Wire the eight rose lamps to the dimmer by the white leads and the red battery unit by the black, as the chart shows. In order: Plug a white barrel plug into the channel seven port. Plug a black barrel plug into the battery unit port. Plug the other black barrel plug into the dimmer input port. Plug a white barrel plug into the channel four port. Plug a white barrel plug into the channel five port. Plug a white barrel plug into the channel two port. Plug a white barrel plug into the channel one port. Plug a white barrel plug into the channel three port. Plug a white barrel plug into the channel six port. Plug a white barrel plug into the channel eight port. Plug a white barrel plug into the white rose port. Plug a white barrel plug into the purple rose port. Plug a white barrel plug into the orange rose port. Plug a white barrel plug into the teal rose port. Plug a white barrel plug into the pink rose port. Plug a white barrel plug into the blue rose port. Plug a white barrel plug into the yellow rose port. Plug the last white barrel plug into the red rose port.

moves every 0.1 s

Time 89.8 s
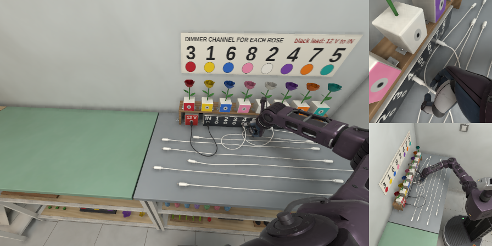C543 R572622372442567545578561510009t515524590i514555592m505536562r492534555l482533550e600562290

R467487470506483494500
R461490476507482494500
R458493483507482494500
R455495490507482495500
R454497495507483495500
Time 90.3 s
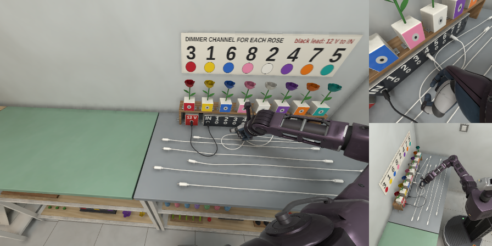C543 R555618363437569536577551537009t515524590i514555592m505536562r492533555l482533550e602556287

R453498497507483494500
R453498499507483494500e489530513
R453499500507483494500e486532514
R453500501507483494500e483530516
R455502501507483494500e482531514
